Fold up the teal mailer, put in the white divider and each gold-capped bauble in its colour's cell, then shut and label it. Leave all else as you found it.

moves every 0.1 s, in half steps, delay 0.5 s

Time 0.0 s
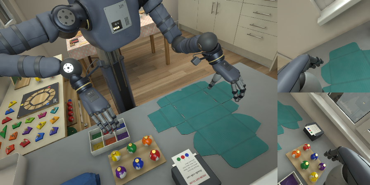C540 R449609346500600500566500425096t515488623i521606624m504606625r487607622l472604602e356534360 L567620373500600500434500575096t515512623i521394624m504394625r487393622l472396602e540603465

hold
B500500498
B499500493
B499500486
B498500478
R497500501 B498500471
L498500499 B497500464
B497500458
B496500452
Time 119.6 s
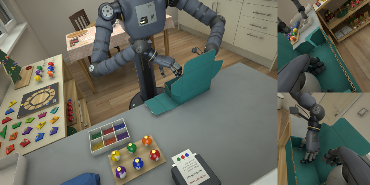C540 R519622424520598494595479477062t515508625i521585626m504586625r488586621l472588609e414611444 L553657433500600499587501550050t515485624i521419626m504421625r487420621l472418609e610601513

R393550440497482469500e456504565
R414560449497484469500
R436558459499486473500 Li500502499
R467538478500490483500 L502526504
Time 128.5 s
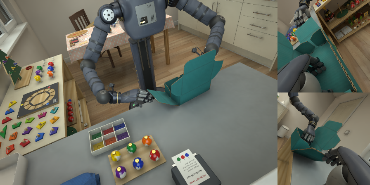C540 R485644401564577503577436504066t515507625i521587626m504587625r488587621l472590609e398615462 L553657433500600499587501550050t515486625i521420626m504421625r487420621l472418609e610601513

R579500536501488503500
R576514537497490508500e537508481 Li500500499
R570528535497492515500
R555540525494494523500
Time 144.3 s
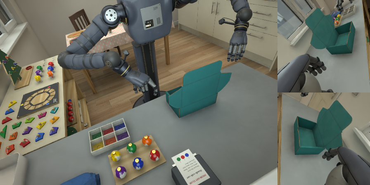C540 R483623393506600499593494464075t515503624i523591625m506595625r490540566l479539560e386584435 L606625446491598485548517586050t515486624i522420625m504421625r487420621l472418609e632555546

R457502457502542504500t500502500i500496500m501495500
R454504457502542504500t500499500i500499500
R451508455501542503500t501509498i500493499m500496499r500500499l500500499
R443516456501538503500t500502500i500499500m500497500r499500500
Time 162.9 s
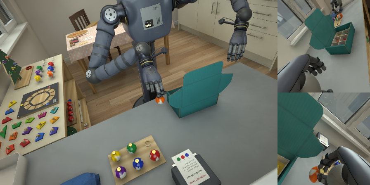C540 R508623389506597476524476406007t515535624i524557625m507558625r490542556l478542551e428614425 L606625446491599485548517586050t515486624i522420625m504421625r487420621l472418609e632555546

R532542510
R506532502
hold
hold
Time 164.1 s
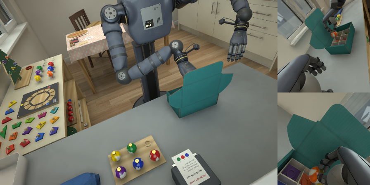C540 R545634398508596474530473408007t515535624i524557625m507558625r490543556l478542551e456619428 L607625446491598485548517586050t515486624i522420625m504421625r487420621l472418609e632555547

hold
hold
Rt500509497i499495498m500496498
Rt500503499i500498499m500499499
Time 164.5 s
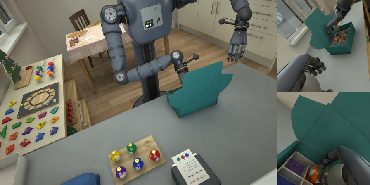C540 R545645396509596473530472409007t515535624i524557625m507558625r490543556l478542551e453621430 L607625446491598485548517586050t515486624i522420625m504421625r487420621l472418609e632555547

Rt500499500i500501500m500501500
Rt500498500i500503500m500502500
Rt500497500i500504500m500503500
Rt500496500i500504500m500504500
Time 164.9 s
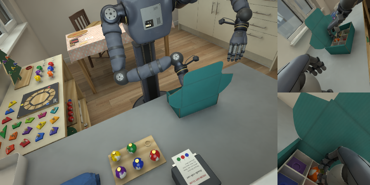C540 R545646396509596473530472409007t515535624i524557625m507558625r490543556l478542551e453621430 L607625446491598485548517586050t515486624i522420625m504421625r487420621l472418609e632555546

Rt500491500i500510500m500511500r500498504l500500503
R500500500m500512500l500499503
Rm499511500r500498507l501498506
Rl500499503
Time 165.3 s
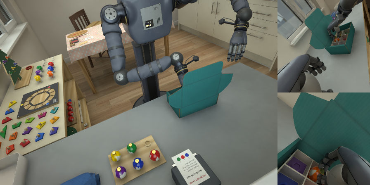C540 R545646396509596473530472409013t515532624i524560625m507560625r490543556l478542551e453621430 L607625446491598485548517586050t515486624i522420625m504421625r487420621l472418609e632555546

Rr500500504l500500503
Rr500500502l500500502
R499496502m500499500r500500502
R494476508m500498500r500500502
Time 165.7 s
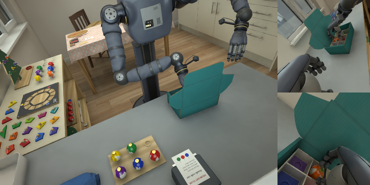C540 R545646396509596473530472409032t515524624i524570625m506572625r490541560l478540555e453621430 L607625446491598485548517586050t515486624i522420625m504421625r487420621l472418609e632555546

R484454516m501497500l501500501
R459430518502502501500m501497500
R429420512503504502500l500499501e460486480
R393438491506508502500e421482481
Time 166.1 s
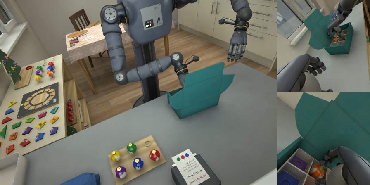C540 R545646396509596473530472409034t515523624i524570625m506575625r490540565l478540558e453621430 L607625446491598485548517586050t515486624i522420625m504421625r487420621l472418609e632555546

R361468469509510501500e385480492
R348484458511512502500e364472502
R348486453511512502500e362460508
R357488440511512502500e368448513
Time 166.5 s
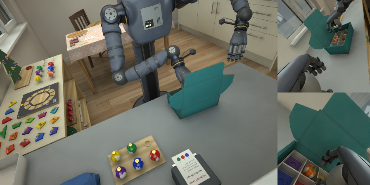C540 R537632399508596474529473408032t515523624i524570625m507571625r490540566l479539559e449619428 L607625446491598485548517586050t515486624i522420625m504421625r487420621l472418609e632555546

R370494422509514504500e386440512
R391502393509514504500
R410508372511514502500
R421512363511514502500
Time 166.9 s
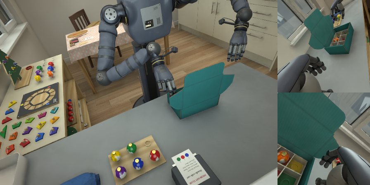C540 R506627392506598480522480405032t515523624i524570625m507571625r490540566l478539560e422613427 L606625446491598485548517586050t515486624i522420625m504421625r487420621l472418609e632555546

R425516365509512501500
R431524376506510502500
R440532397503506502500
R455536427
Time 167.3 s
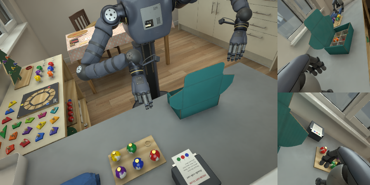C540 R482627371502599488513487402032t515523624i524570625m507571625r490540566l478539560e404602428 L606625446491598485548517586050t515486624i522420625m504421625r487420621l472418609e632555547

R470532451
R487520477
hold
hold
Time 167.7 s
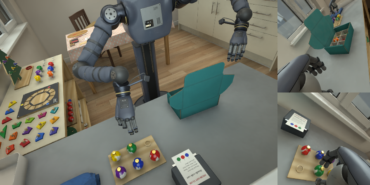C540 R467632345500600494506494400032t515523624i524570625m507571625r490540566l478539560e404598425 L606625446491598485548517586050t515486624i522420625m504421625r487420621l472418609e632555547

R502500501500502500500
hold
hold
R501516498t500504500i499496500m500496500
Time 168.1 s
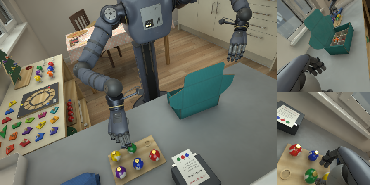C540 R463636338500600493506493400032t515523624i524570625m507571625r490540566l478539560e405598424 L606625446491598485548517586050t515486624i522420625m504421625r487420621l472418609e632555546

R504534498t500505500e503506502
R504542498i500496500m500496500
R503536495t500504500i500496500m500496500
R503524499t500504500i500496500m500496500
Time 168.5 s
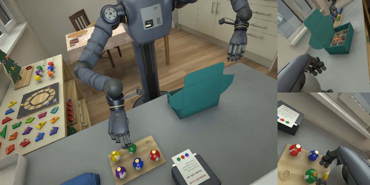C540 R463637338500600493505493400032t515523624i524570625m507571625r490540566l478539560e406599424 L607625446491598485548517586050t515486624i522420625m504421625r487420621l472418609e632555546

Rt500504500i500495500m500495500
R500500500t500504500i500495500m500495500
Rt500504500i500495500m500495500
Rt500504500i500495500m500495500
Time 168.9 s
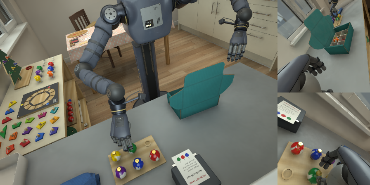C540 R464644338500600493505493400022t515528624i524565625m507566625r490540566l478539560e407600425 L606625446491598485548517586050t515486624i522420625m504421625r487420621l472418609e632555546

Rt500505500i500495500m499500500
Rt500501500i500495500
Rt500504499i500499499m500498499
Rt501508497i499497498m500495498r500500499l501500499
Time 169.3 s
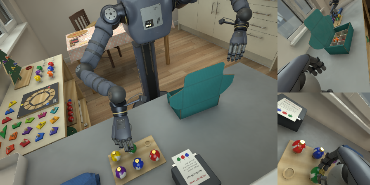C540 R464645338500600493505493400012t515533625i524559625m507560625r490540566l478539560e407601425 L606625446491598485548517586050t515486624i522420625m504421625r487420621l472418609e632555546

R498498499t501514496i499496498m500494498r500500497l501500497
R500478500i499495498m500494498
R500450500r500500497l501500497
R502418504i498494498m500493497r500500497l501501497
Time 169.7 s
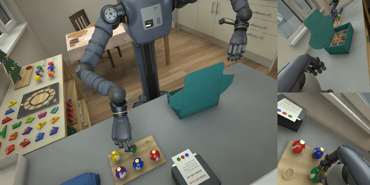C540 R464645338500600493505493400010t515533625i524555626m506559625r490540566l478539560e407601425 L607625446491598485548517586050t515486624i522420625m504421625r487420621l472418609e632555546

R508402517500498500500t501511496r500500497
R528416555500494500500
R548444597500490500500t501513496m499492497r500500497l500500498
R563474629503486499500l500500498e479500517
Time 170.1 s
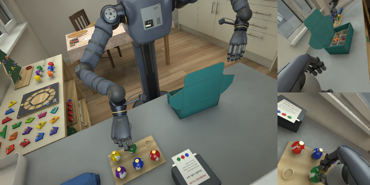C540 R464640338500600493505493400007t515535625i524555625m507559626r490540563l479539557e407599424 L606625446491599485548517586050t515486624i522420625m504421625r487420621l472418609e632555546

R566492641503486499500r500501497
R571504645503486499500l500501499
R575506642503486499500
R590504631503486499500r499501499l500501499
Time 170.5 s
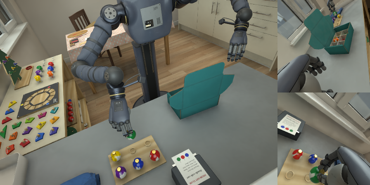C540 R469623349500600493509493401007t515535624i523555625m507559625r490540560l479540554e403596424 L607625446491599485548517586050t515486624i522420625m504421625r487420621l472418609e632555546

R607504613502486501500
R627504588502488501500e624552470
R637504566503490499500r500501499l500501499e641540470
R633506549503490499500e637528479
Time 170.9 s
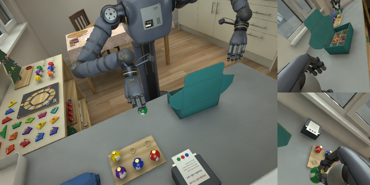C540 R484622378501600493519493402007t515535625i523555625m506559626r490541557l479541552e404600427 L606625446491599485548517586050t515486624i522420625m504421625r487420621l472418609e632555546

R619514542503492499500e618522493
R576530527500494500500
R533542512
R507532504
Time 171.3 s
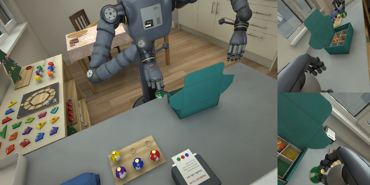C540 R509623398502600494527494404007t515535625i523555625m506559626r490542556l478541551e428610422 L607625446491599485548517586050t515486624i522420625m504421625r487420621l472418609e632555546

hold
R498500499
hold
hold
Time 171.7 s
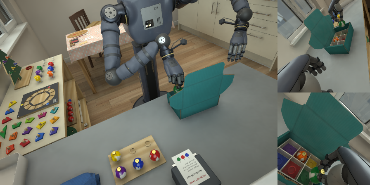C540 R527629404501600495531495405007t515535625i523555625m506559626r490542556l478542550e444614422 L607625446491598485548517586050t515486624i522420625m504421625r487420621l472418609e632555546

hold
R501524491
R501548484
R501562488
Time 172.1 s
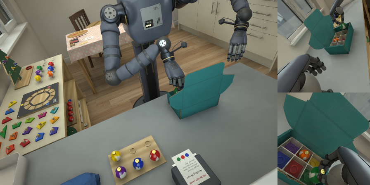C540 R527630404502600495531495405007t515535625i523555625m506559626r490542556l478542550e444615422 L607625446491598485548517586050t515486624i522420625m504421625r487420621l472418609e632555546

R499560494
R498546499
R500530500i499495498m500492496r500501500e491502503
R500514500
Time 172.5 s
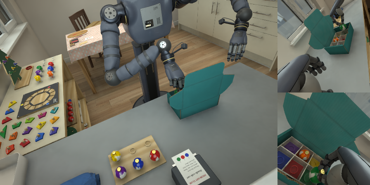C540 R527635402501600495532495405007t515535625i523555625m506559626r490542556l478542550e442616424 L607625446491598485548517586050t515486624i522420625m504421625r487420621l472418609e632555546

R500504500
hold
hold
Rt500507498i500498499m500496498
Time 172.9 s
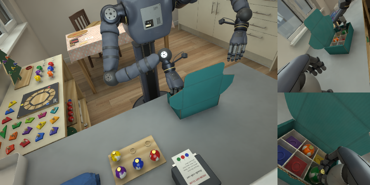C540 R527645402502600495532495405007t515535625i523555625m506559625r490543556l478542550e439618426 L606625446491598485548517586050t515486624i522420625m504421625r487420621l472418609e632555546

Rt501500500i500499500m500499500
Rt500498500i500501500m500501500
Rt500497500i500503500m500503500
Rt500497500i500504500m500504500
